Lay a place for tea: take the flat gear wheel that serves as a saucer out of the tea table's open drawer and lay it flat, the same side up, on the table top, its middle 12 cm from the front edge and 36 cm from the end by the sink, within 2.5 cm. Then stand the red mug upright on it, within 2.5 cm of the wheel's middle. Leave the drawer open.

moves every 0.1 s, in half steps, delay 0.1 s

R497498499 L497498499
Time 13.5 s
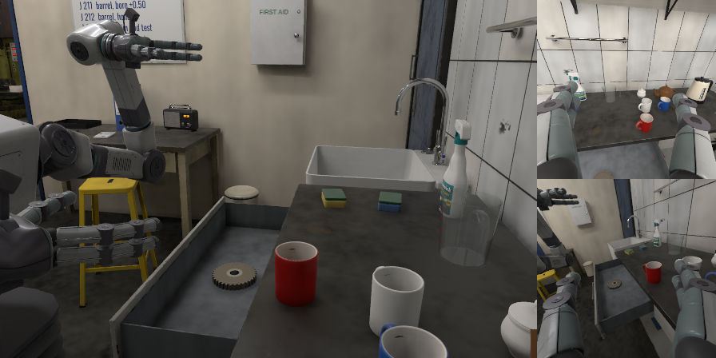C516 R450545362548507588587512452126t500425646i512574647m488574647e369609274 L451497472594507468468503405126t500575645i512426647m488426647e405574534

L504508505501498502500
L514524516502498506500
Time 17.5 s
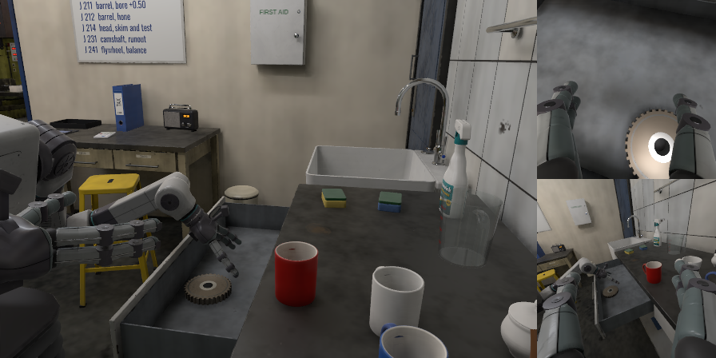C516 R450545362548507588587512452126t500425646i512574647m488574647e369609274 L476628493564576510509506401126t500575645i512426647m488426647e351617499

L486500486500476500500
L485500482502466499500e508514480
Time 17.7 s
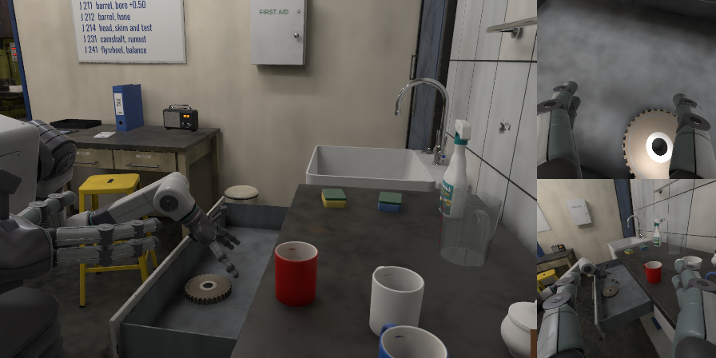C516 R450545362548507588587512452126t500425646i512574647m488574647e369609274 L475628492563576514514506401126t500575645i512426647m488426647e351617498

L487498481501464497500e518492525
L488498485499466498500e533450597
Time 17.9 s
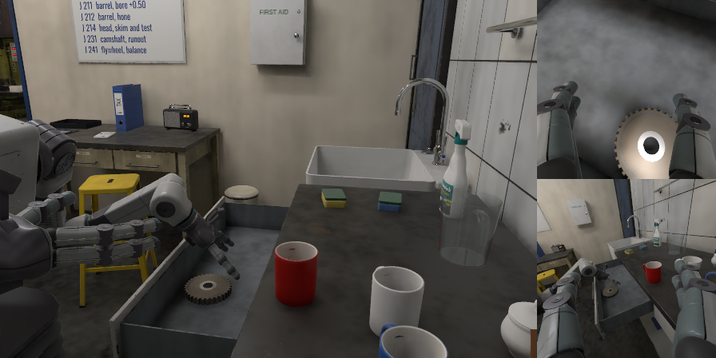C516 R450545362548507588587512452126t500425646i512574647m488574647e369609274 L474628490561576522528506404126t500575645i512426647m488426647e351619496

L490502489500472500500e554416636
L492502490500476500500e569408626
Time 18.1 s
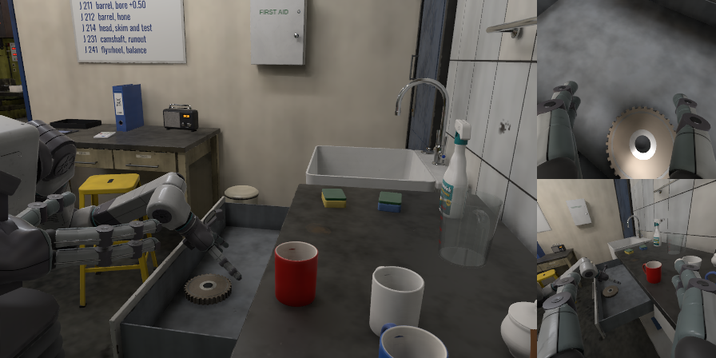C516 R450545362548507588587512452126t500425646i512574647m488574647e369609274 L472628489559575530539506408126t500575645i512426647m488426647e354614505

L491502488500474500500e585416599
L489500487500468500500e599428573
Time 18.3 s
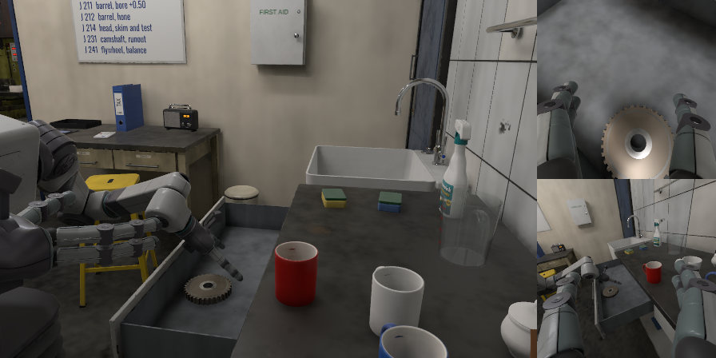C516 R450545362548507588587512452126t500425646i512574647m488574647e369609274 L472629488556575535547506412126t500575645i512426647m488426647e361604520

L488500485500464500500e602448546
L488500485499462498500e595468521
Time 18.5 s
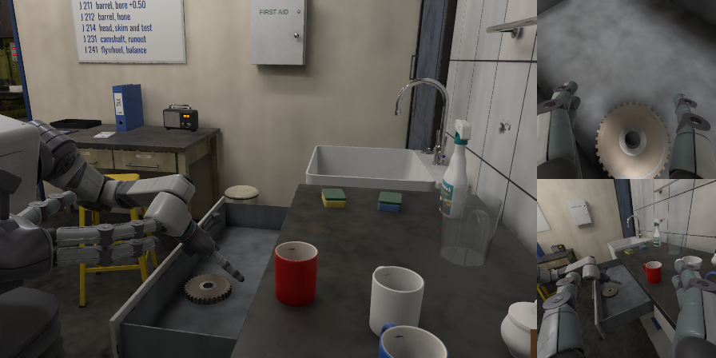C516 R450545362548507588587512452126t500425646i512574647m488574647e369609274 L470629486551575542558506419126t500575645i512426647m488426647e372595528

L486502486499462498500t500497500i500501500m500501500e584486503
L486504486500464500500t500491503i500507502m500507502e576500492
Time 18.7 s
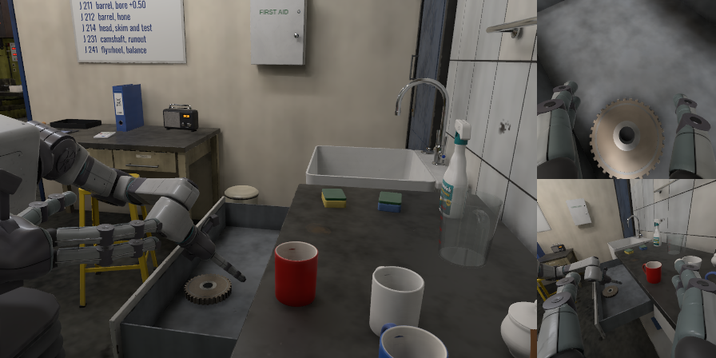C516 R450545362548507588587512452126t500425646i512574647m488574647e369609274 L469630485545574550570506429126t500575645i512426647m488426647e382591531

L486514484500472500500t500498500i500502500m500502500e562502488
L485530482500484500500t500495502i500505502m500505502e542496493
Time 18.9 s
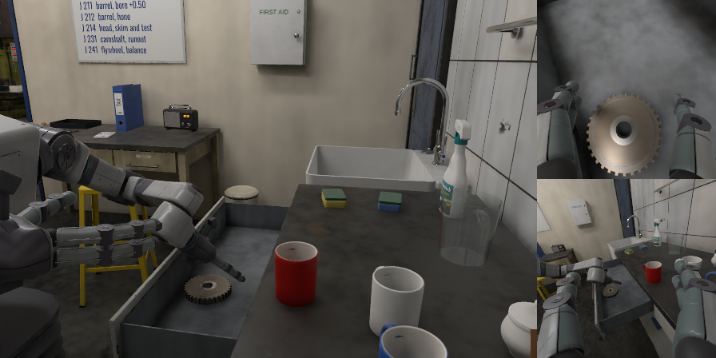C516 R450545362548507588587512452126t500425646i512574647m488574647e369609274 L467631484538574555578506438124t500570647i512429647m488429647e390591530

L484538486500492500500t500485503i500512503m500512503e527492499
L491534493t500499500i500501500m500501500e517492500
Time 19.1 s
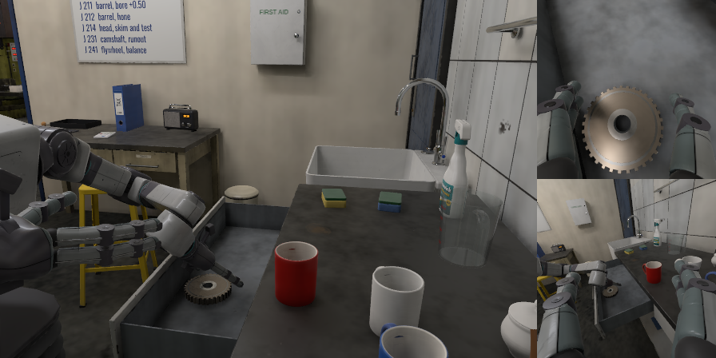C516 R450545362548507588587512452126t500425646i512574647m488574647e369609274 L466635482535574557581506442121t500569647i512431648m488431648e395590529

L497522497t500494501i500505501m500505501e511494500
L497508499t500510496i500493497m500493497
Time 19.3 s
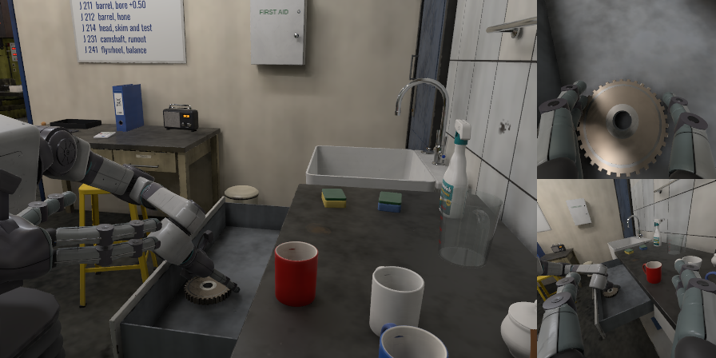C516 R450545362548507588587512452126t500425646i512574647m488574647e369609274 L465639481535574558582506443111t500563648i512435649m488435649e397589529

Lt500507497i500495498m500495498
Lm500495498
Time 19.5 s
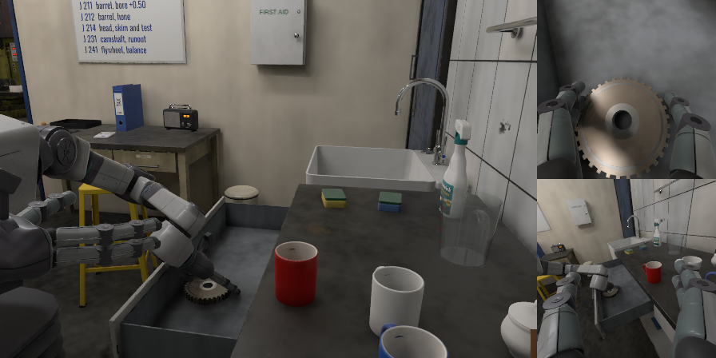C516 R450545362548507588587512452126t500425646i512574647m488574647e369609274 L465639481535574558582506443116t500566647i512434648m488433648e398588530

Lt500495499i500503499m500503499
Lt500487500i500509500m500510500
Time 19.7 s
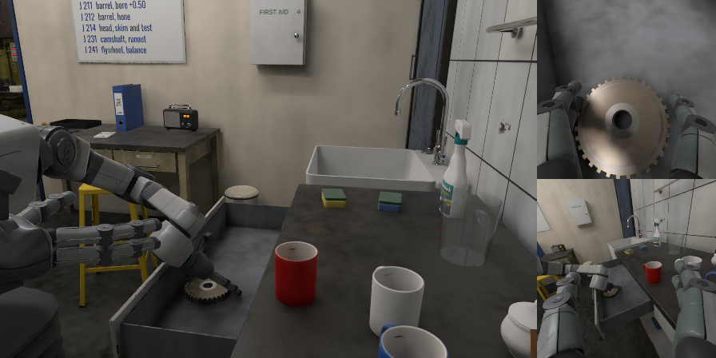C516 R450545362548507588587512452126t500425646i512574647m488574647e369609274 L465639481535574557582506443122t500570646i512431647m488431647e398588530

Lt500487500i500511500m500511500
Lt500492500i500511500m500511500
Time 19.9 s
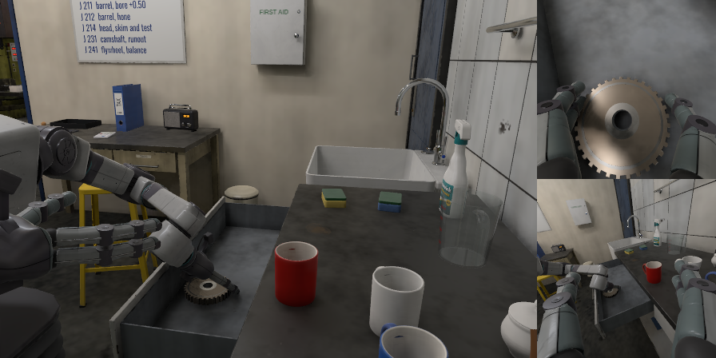C516 R450545362548507588587512452126t500425646i512574647m488574647e369609274 L465639481535574557582506443107t500561646i512438647m488437647e398588530

Lt500495500i500510500m500497500
Lt500496500i500504500
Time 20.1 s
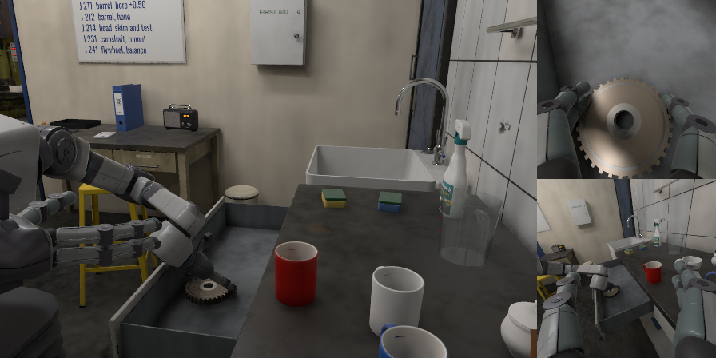C516 R450545362548507588587512452126t500425646i512574647m488574647e369609274 L465639481535574557582506443097t500556646i512444647m488441647e398588530

Lt500508500i500503500
Lt500494501i500508500m500513501
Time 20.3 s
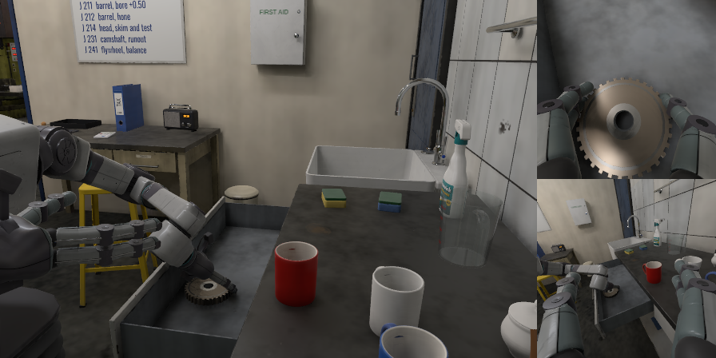C516 R450545362548507588587512452126t500425646i512574647m488574647e369609274 L465639481535574557582506443097t500555646i512447647m488436647e398588530

Lt500476500i500520499m500527500
Lt500461496i500528497m500535498
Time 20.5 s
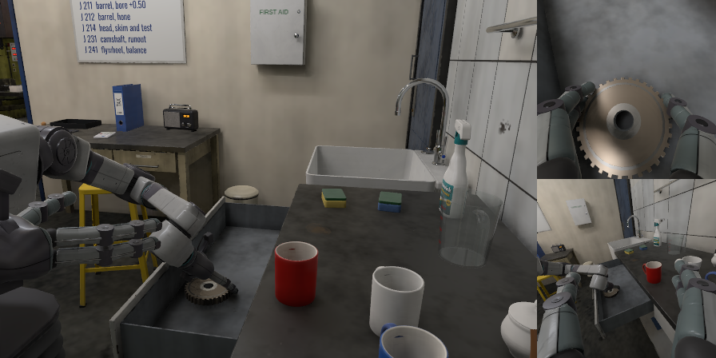C516 R450545362548507588587512452126t500425646i512574647m488574647e369609274 L465639481535574557582506443092t500555646i512452647m488441647e398588530

Lt500466496m500532499
Lt500469495i500512498m500534498
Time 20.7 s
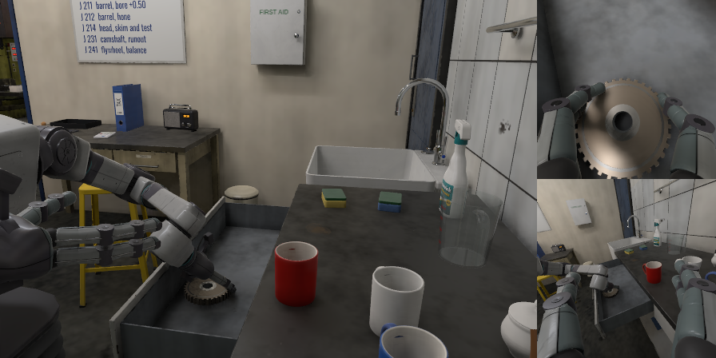C516 R450545362548507588587512452126t500425646i512574647m488574647e369609274 L465639481535574557582506443080t500550646i512464646m488441646e398588530

L497488497t500483497m500528498
L497472499t500488497i500512499m500522497e517480506
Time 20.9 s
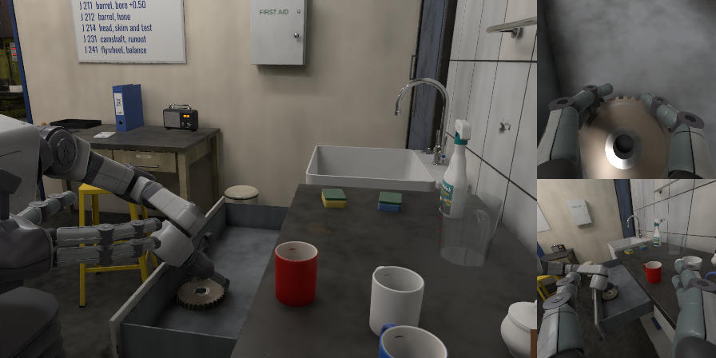C516 R450545362548507588587512452126t500425646i512574647m488574647e369609274 L465639481535574557582506443038t500525643i512474645m488466646e398588530

L499456498t500500501i500505501m500507500e528462513
L499444498t500510502i500492502m500497501e533454514
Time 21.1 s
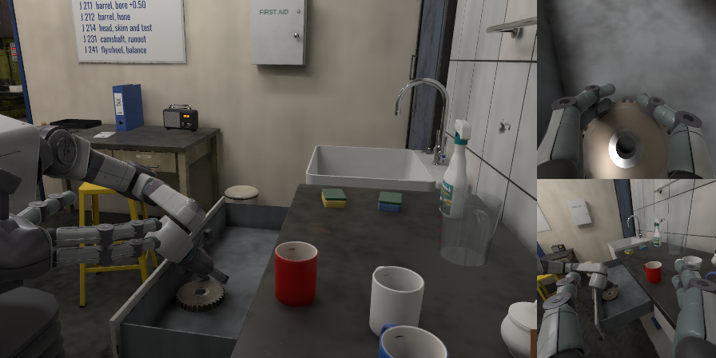C516 R450545362548507588587512452126t500425646i512574647m488574647e369609274 L465636481535574557582506442027t500522643i512480644m488475645e399586530

L498442501t500517503i500482502m500486502e528454513
L498464501t500519502i500479501m500483501
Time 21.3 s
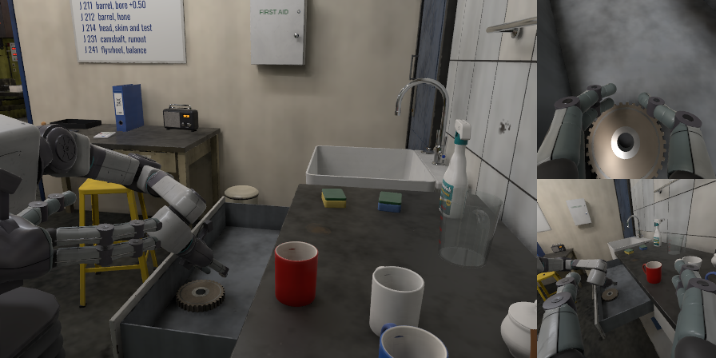C516 R450545362548507588587512452126t500425646i512574647m488574647e369609274 L465630481535574557582506442037t500528644i512475646m488473646e403581532

L498486501t500518500i500480500m500482500
Lt500515500i500484500m500484500
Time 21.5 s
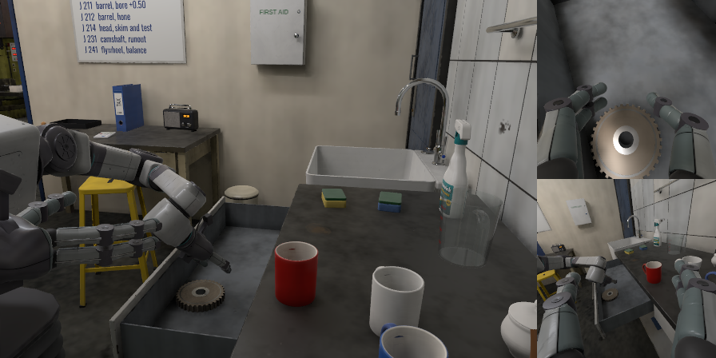C516 R450545362548507588587512452126t500425646i512574647m488574647e369609274 L465627481535574557582506442060t500540646i512462647m488462647e404577533

hold
hold
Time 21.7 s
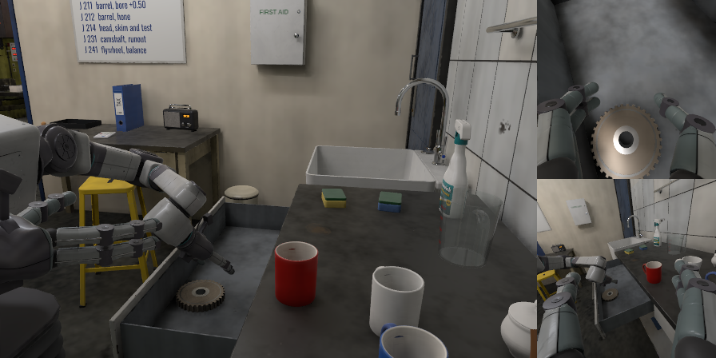C516 R450545362548507588587512452126t500425646i512574647m488574647e369609274 L465627481535574557582506443080t500549646i512452647m488452647e404577533

L495500493495508504500t500501500i500499500m500499500e502484506
L493502486491514510500t500505500i500494500m500495500e504470511
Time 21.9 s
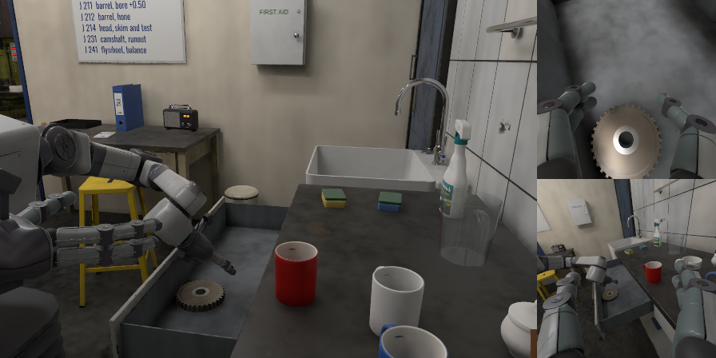C516 R450545362548507588587512452126t500425646i512574647m488574647e369609274 L465627481535575557581506442085t500551646i512450647m488450647e404577533

L493500486490516512500t500511500i500489500m500489500
L493500488490518512500t500514500i500484500m500485500
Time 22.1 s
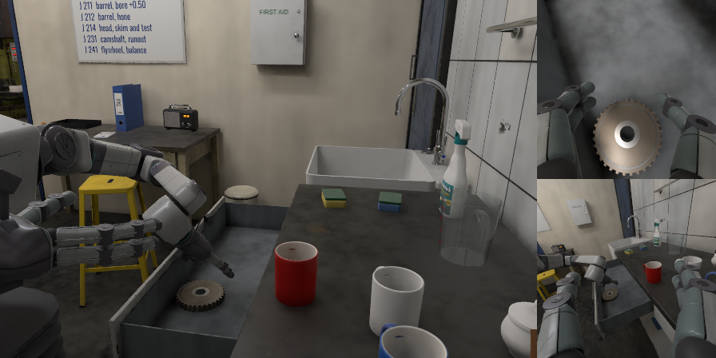C516 R450545362548507588587512452126t500425646i512574647m488574647e369609274 L464627479535578552577507437090t500554646i512447647m488447647e405574534

L494500489489518510500t500517500i500483500m500484500
L494500489489516510500t500515500i500487500m500487500
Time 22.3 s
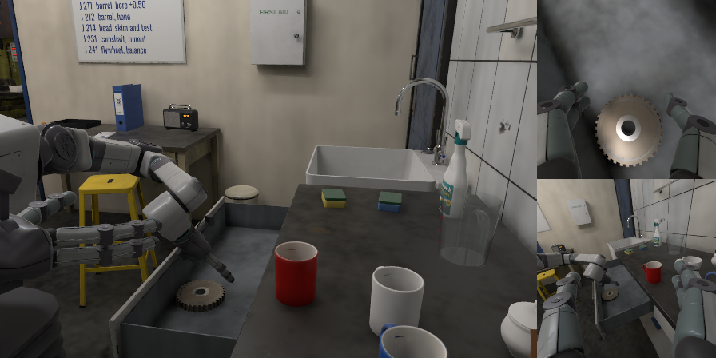C516 R450545362548507588587512452126t500425646i512574647m488574647e369609274 L464628478535582546572508431110t500563646i512437647m488437647e404570535

L492498490490516512500m500492499
L492498490490518512500t500503500i500497500
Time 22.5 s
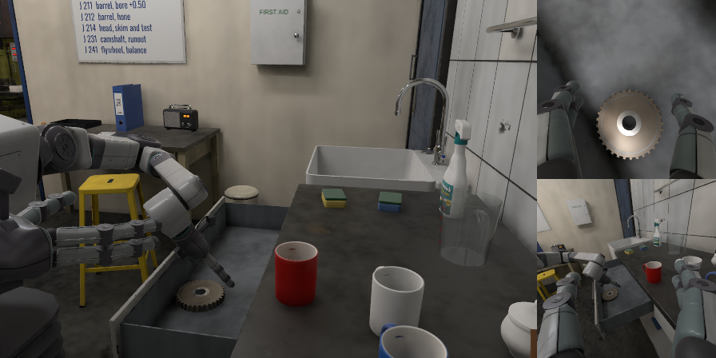C516 R450545362548507588587512452126t500425646i512574647m488574647e369609274 L463628476534585541568508427126t500574646i512427647m488428647e403567537

L492498490489518510500
L492498490487516511500
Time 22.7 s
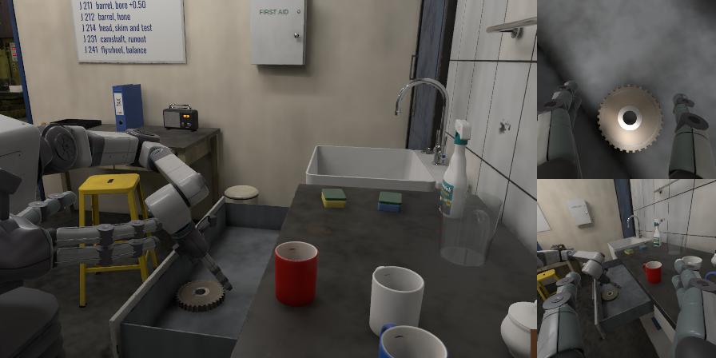C516 R450545362548507588587512452126t500425646i512574647m488574647e369609274 L462628475532588535562508422126t500575646i512426647m488427646e403563538

L492498490488516513500
L493496492490518512500
